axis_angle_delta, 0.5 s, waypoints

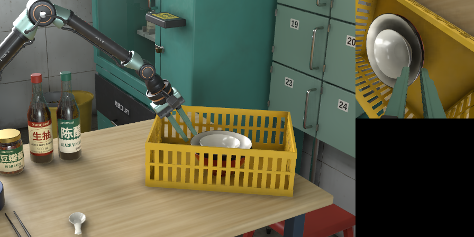R 580 -119 128, 53 -11 -84, -83 17 -54, 18. Camera -228 -1397 782, 48 79 -37, 86 -51 2

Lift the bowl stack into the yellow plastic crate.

position: -0.6 0.1 2.7; rotation: -0.16 0.96 -0.21 0.2
